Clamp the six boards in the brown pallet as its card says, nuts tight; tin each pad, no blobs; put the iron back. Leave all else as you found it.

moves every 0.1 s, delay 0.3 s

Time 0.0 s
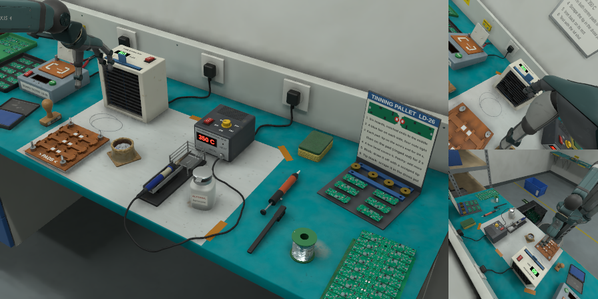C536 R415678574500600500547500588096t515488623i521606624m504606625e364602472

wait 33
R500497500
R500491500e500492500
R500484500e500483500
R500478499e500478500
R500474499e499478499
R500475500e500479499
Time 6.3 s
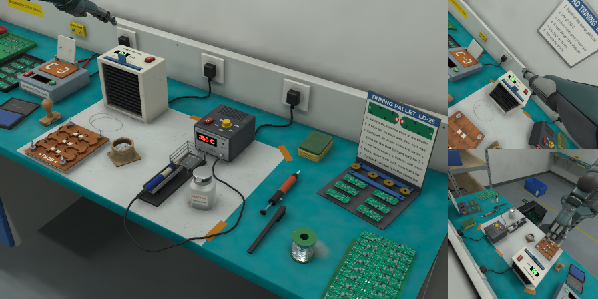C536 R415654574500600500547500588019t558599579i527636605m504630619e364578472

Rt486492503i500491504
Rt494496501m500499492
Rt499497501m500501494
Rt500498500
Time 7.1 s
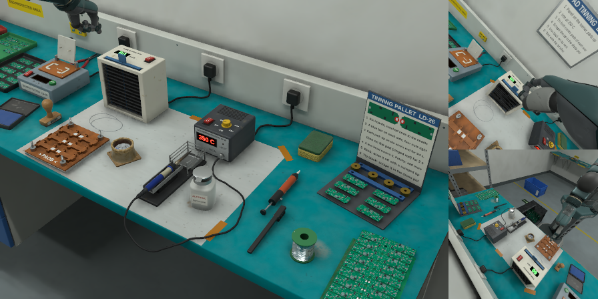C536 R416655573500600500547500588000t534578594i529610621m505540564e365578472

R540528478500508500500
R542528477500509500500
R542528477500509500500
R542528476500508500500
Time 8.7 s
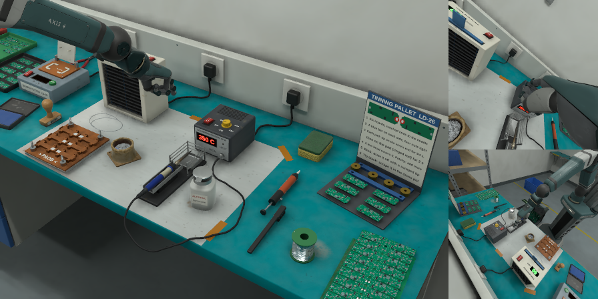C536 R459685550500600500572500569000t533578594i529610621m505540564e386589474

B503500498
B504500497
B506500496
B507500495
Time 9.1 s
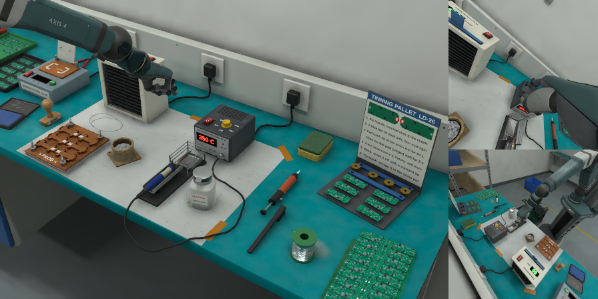C536 R460685550500600500573500569000t533578594i529610621m505540564e386589474

B507500495
B508500494
B509500494
B509500494
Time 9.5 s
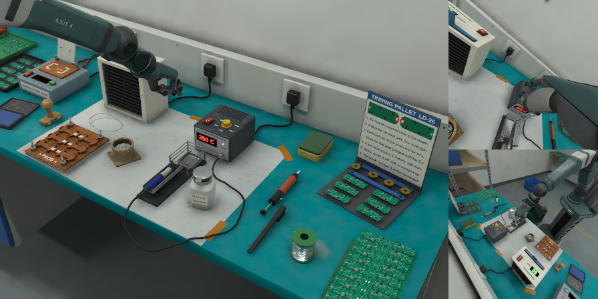C536 R465685549500600500573500568000t533578594i529610621m505540564e389589475

B509500494
B510500493
B511500492
B511500492
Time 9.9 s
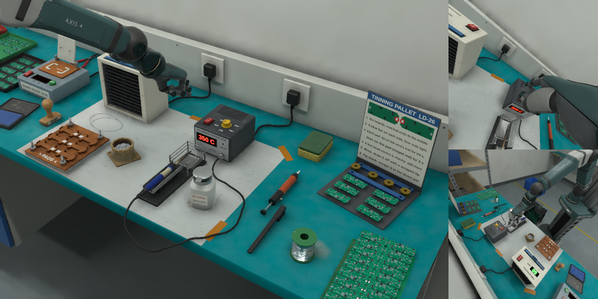C536 R470685549500600500575500567000t533578594i529610621m505540564e394589475

B510500493
B510500493
B510500493
B510500494
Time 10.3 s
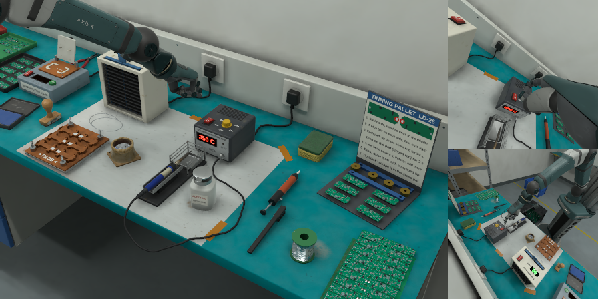C536 R477685548500600500576500565000t533578594i529610621m505540564e399589476

B510500494
B509500494
B508500494
B507500495
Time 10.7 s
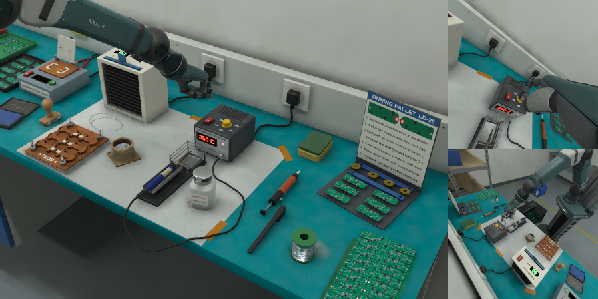C536 R483685547500600500577500563000t533578594i529610621m505540564e404589477

B506500496
B505500497
B504500497
B503500498
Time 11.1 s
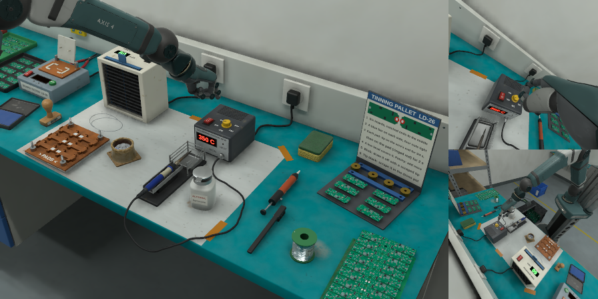C536 R488685546500600500578500562000t533578594i529610621m505540564e407589477

hold
B501500499
hold
hold
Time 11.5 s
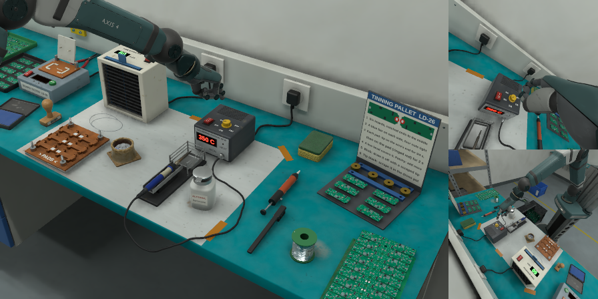C536 R490685545500600500579500562000t533578594i529610621m505540564e409589477

hold
hold
hold
hold
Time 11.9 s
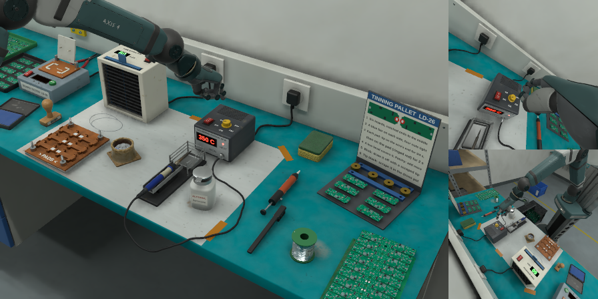C536 R490685545500600500579500561000t533578594i529610621m505540564e409589477

hold
hold
hold
hold
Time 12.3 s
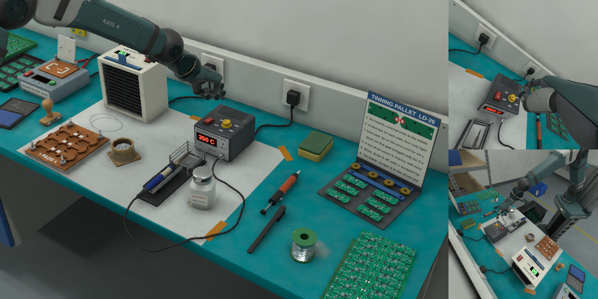C536 R490685545500600500579500561000t533578594i529610621m505540564e409589477

hold
hold
hold
hold
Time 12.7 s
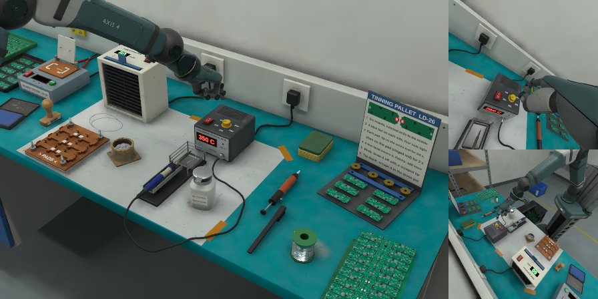C536 R490685545500600500579500561000t533578594i529610621m505540564e409589477

hold
hold
hold
hold
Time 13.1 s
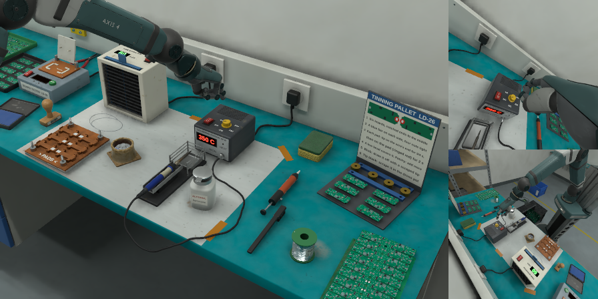C536 R490685545500600500579500561000t533578594i529610621m505540564e409589477

hold
hold
hold
hold
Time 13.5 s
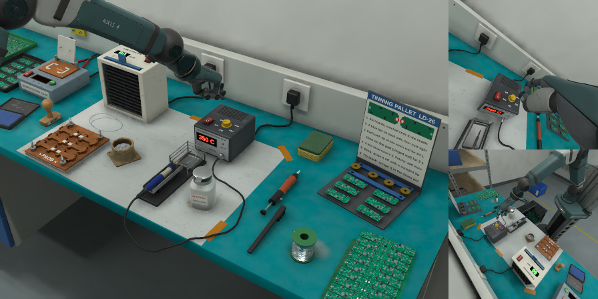C536 R490685545500600500579500561000t533578594i529610621m505540564e409589477

hold
hold
hold
hold
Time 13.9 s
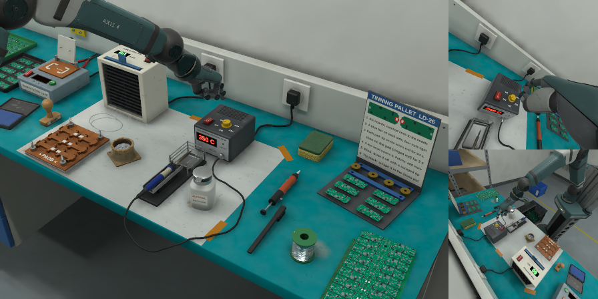C536 R490685545500600500579500561000t533578594i529610621m505540564e409589477

hold
hold
hold
hold
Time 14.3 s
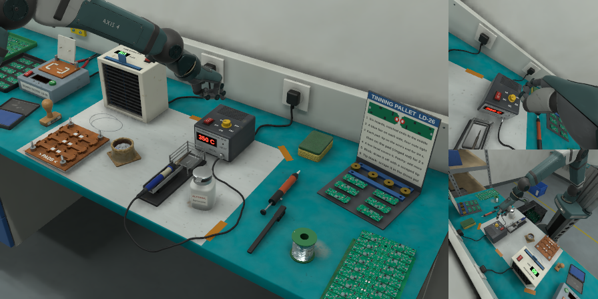C536 R490685545500600500579500561000t533578594i529610621m505540564e409589477

hold
hold
hold
hold
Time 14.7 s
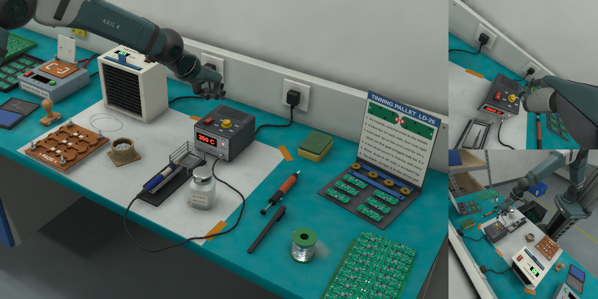C536 R490685545500600500579500561000t533578594i529610621m505540564e409589477

hold
hold
hold
hold
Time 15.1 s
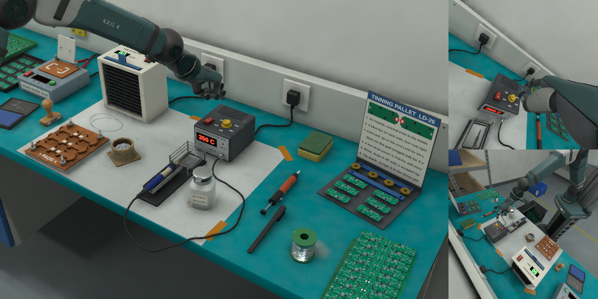C536 R490685545500600500579500561000t533578594i529610621m505540564e409589477

hold
hold
hold
hold
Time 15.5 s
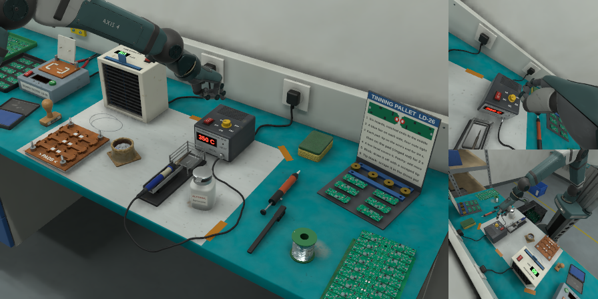C536 R490685545500600500579500561000t533578594i529610621m505540564e409589477

hold
hold
R496496490497500502500
R493493479495499504500
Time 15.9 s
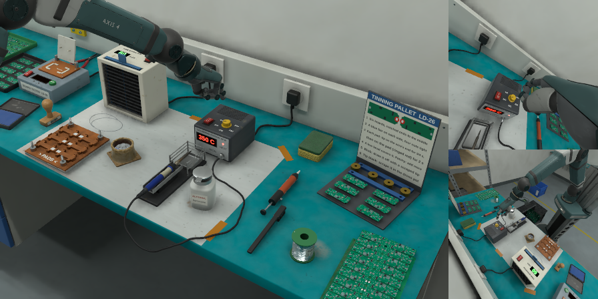C536 R490685545500600500579500561000t533578594i529610621m505540564e409589477

R489488468492499505500
R487486461490498507500
R485485457490498508500
R485484455490498509500
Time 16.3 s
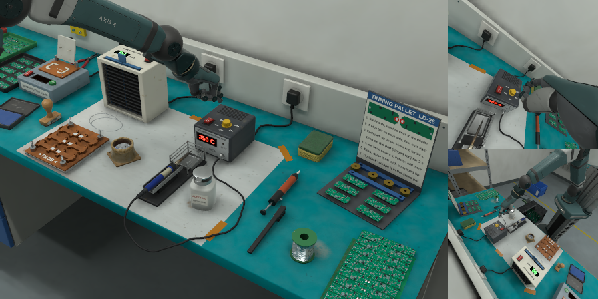C536 R487682537495600493578508562000t533578594i529610621m505540564e407585473

R485484454490498510500
R486485454490499511500
R486485454491499511500
R486485454491499511500
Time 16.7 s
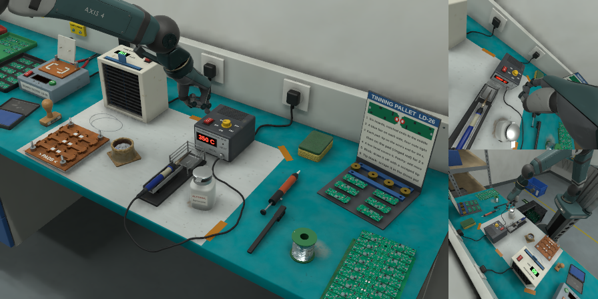C536 R480675517483596478574527562000t533578594i529610621m505540564e402580466

R486485455492499511500
R487486458493499511500
R490489466495500509500
R493492476497500506500
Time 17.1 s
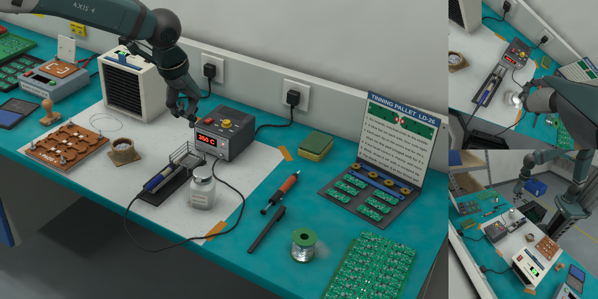C536 R473669498469589466567545558000t533578594i529610621m505540564e398576459

R496496487498500504500
hold
hold
R501500500
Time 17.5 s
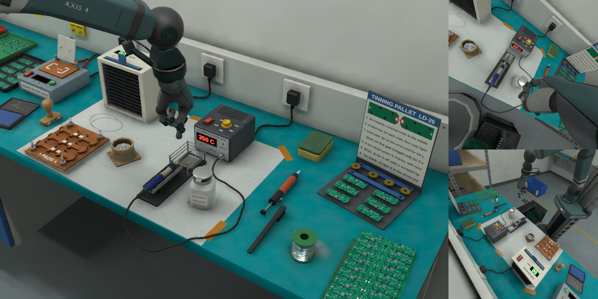C536 R469665487461584461562555556000t533578594i529610621m505540564e397575456

hold
hold
hold
R503502493501503498500
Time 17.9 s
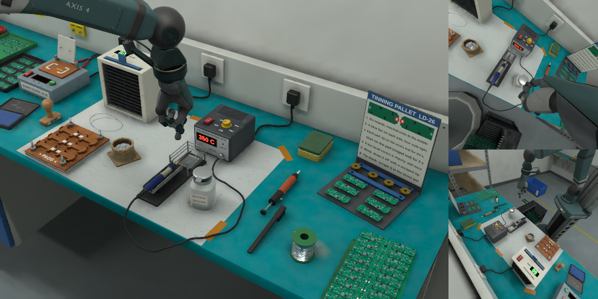C536 R469665486461583461562555556000t533578594i529610621m505540564e397575456

R508504485502507496500
R511507477503510494500
R514509471503513493500
R516510468503514492500
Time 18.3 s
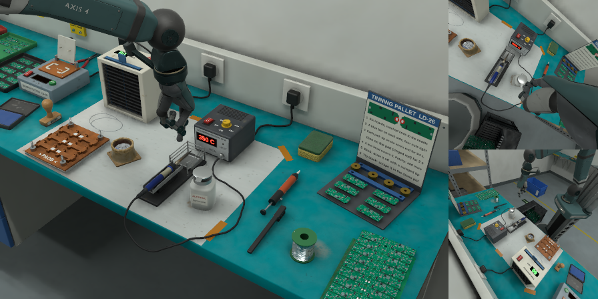C536 R471666484461585464567553553000t533578594i529610621m505540564e397575455

R516510467503514491500
R516510466503514491500
R516510466503514491500
R517511465503514490500
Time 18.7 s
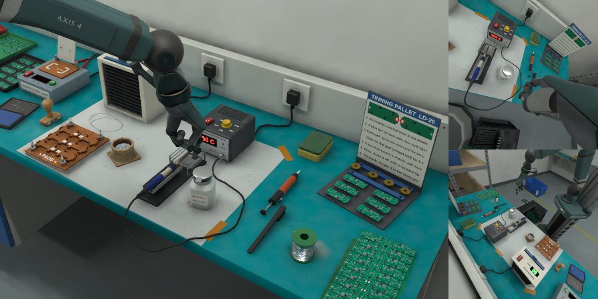C536 R478670471465591476582542540000t533578594i529610621m505540564e395574450

R517511465503514490500
R516511465503514490500
R516512464503513490500
R517512463502513490500
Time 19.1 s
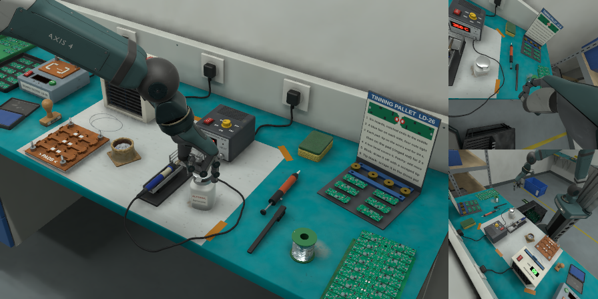C536 R485675457475596488593528522000t533578594i529610621m505540564e396573446

R517512463502513490500
R517511464502513489500
R515511466502512490500
R512509472502509492500
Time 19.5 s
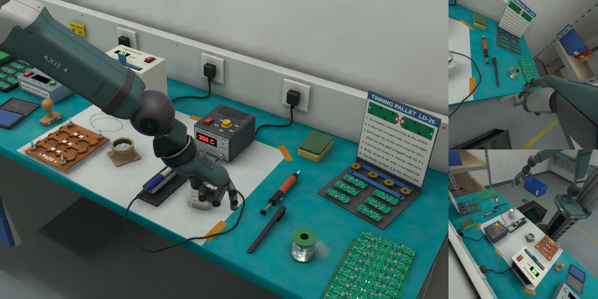C536 R493681442487599496599513503000t533578594i529610621m505540564e399575442

R509506480501506494500
R504503489500503497500
R501501496500501499500
R500500499
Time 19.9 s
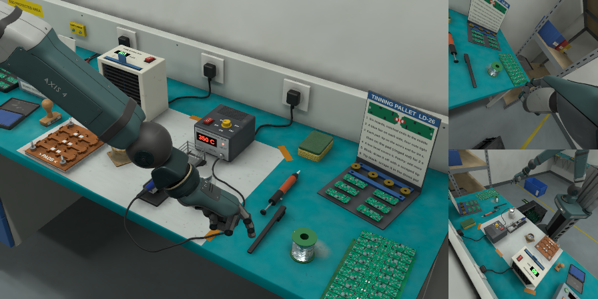C536 R499684431499600500599501489000t533578594i529610621m505540564e402576438

hold
hold
B499500504
B496500512
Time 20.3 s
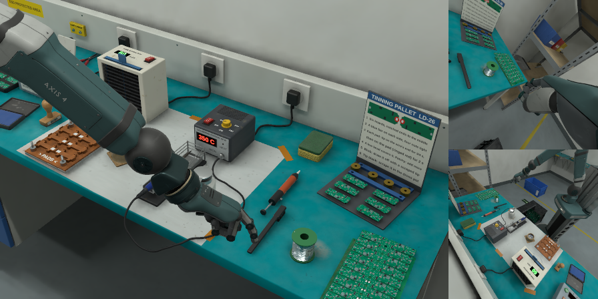C536 R500685430500600500599500488000t533578594i529610621m505540564e402577438

B492500523
B489500534
R499500501 B486499544
R500500501 B483499553
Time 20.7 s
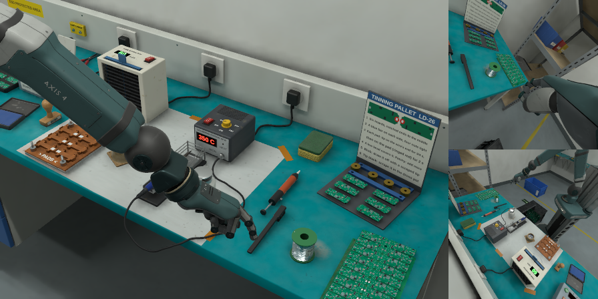C536 R498685434500600500600500491000t533578594i529610621m505540564e401577439

B481499560
R500499500 B479499566
R500500501 B477498572
B475498576
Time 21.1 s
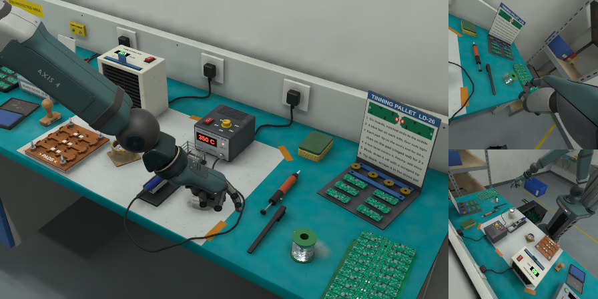C536 R490685455500600500600500507000t533578594i529610621m505540564e393577444

B474498578
B474498578
B475498577
B476498574
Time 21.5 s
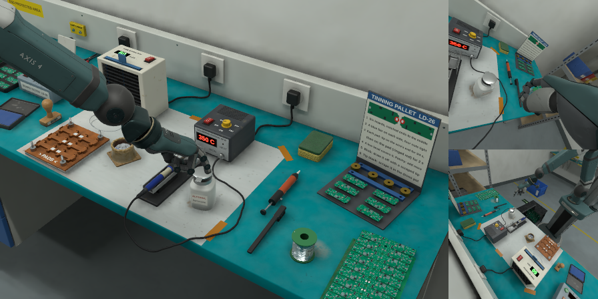C536 R473685481500600500595500530000t533578594i529610621m505540564e381577448

B477498570
B479498565
B481499558
B484499550
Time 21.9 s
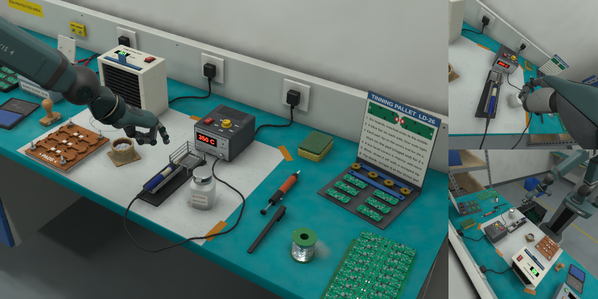C536 R450685503500600500586500551000t533578594i529610621m505540564e368577450

R500500500 B486499542
B489499533
R501500500 B493499522
B497499511
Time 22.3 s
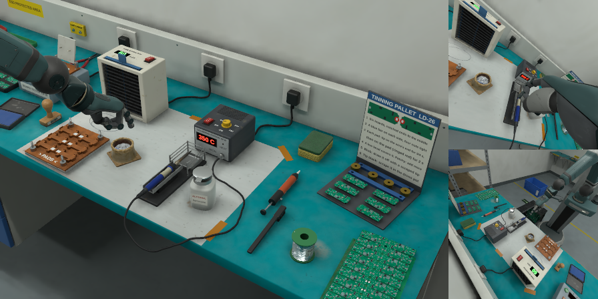C536 R432685515500600500577500564000t533578594i529610621m505540564e359576449

R501501500 B502499502
B509499495
B517499490
B525499487
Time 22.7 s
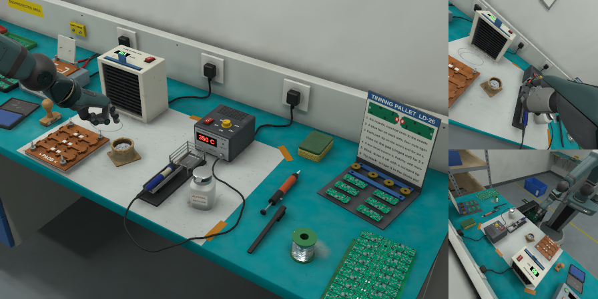C536 R427685517500600500574500567000t533578594i529610621m505540564e357577449

B532499484
B539499479
R501500500 B546499474
B553498469
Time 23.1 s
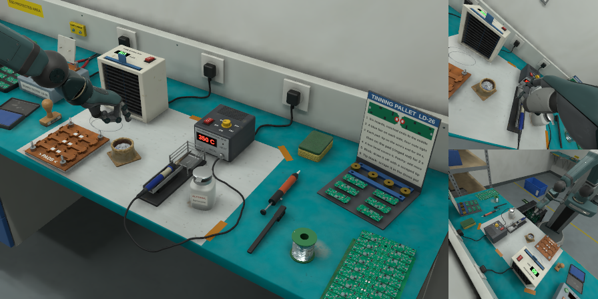C536 R436685521500600500578500563000t533578594i529610621m505540564e363577457

B558498464
B562498462
B565498460
B567497457
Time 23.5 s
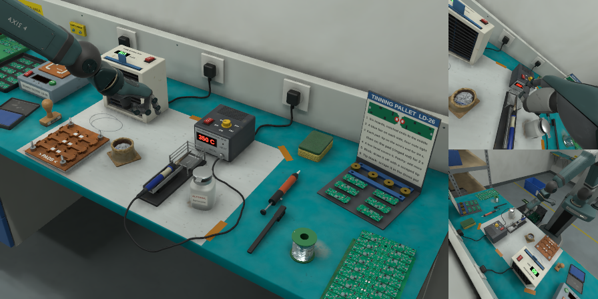C536 R455685530500600500584500555000t533578594i529610621m505540564e376576474

B570497455
B570497456
B569497457
B568497457
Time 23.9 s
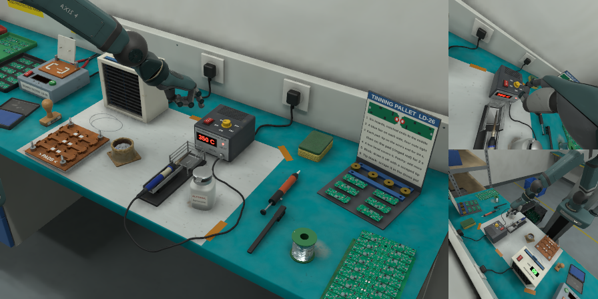C536 R482685539500600500590500543000t533578594i529610621m505540564e396576493

B566497459
B562498462
B557498465
B552498468
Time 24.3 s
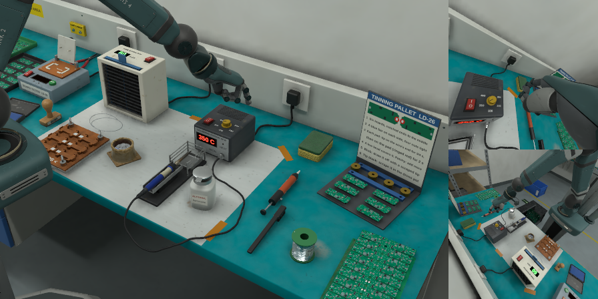C536 R510685544500600500595500531000t533578594i529610621m505540564e418577510

B547499471
B540499476
B532499479
B525499485
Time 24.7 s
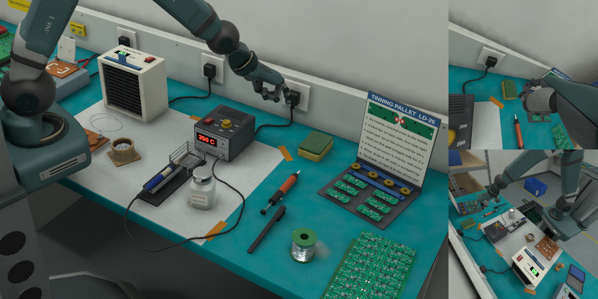C536 R532685546500600500598500521000t533578594i529610621m505540564e437577522

R499500500 B517500492
B509500496
hold
hold
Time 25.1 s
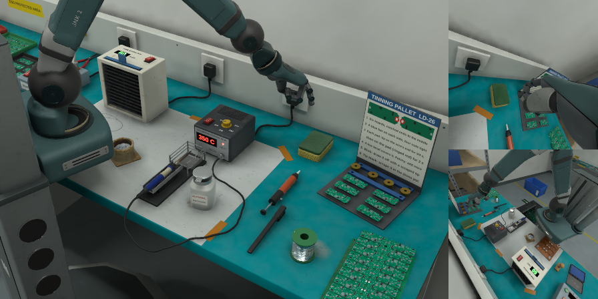C536 R543685546500600500599500516000t533578594i529610621m505540564e447577527

hold
hold
hold
hold
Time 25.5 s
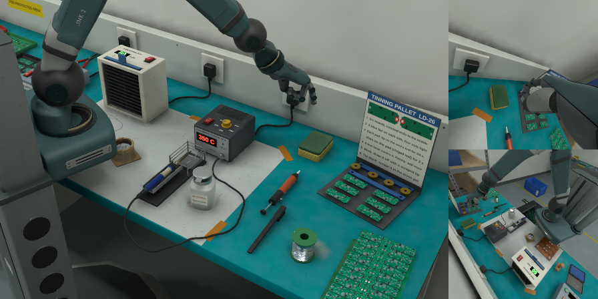C536 R543685546500600500599500516000t533578594i529610621m505540564e448577527

hold
hold
hold
hold
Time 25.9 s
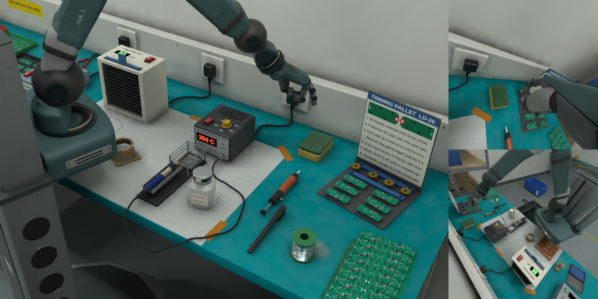C536 R543685546500600500599500515000t533578594i529610621m505540564e448577527

hold
hold
hold
hold
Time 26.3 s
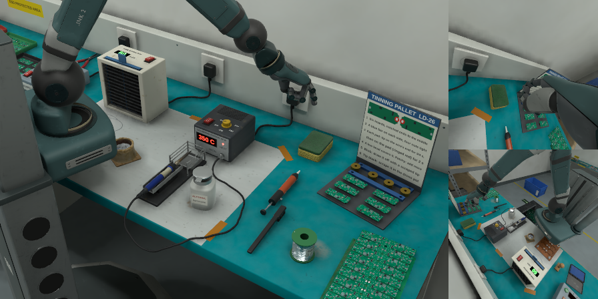C536 R543685546500600500599500515000t533578594i529610621m505540564e448577527

hold
hold
hold
hold
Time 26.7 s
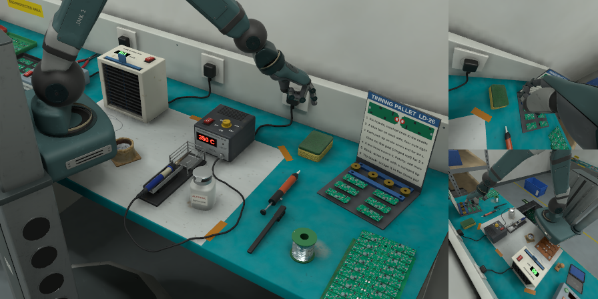C536 R543685546500600500599500515000t533578594i529610621m505540564e448577527

hold
hold
hold
hold
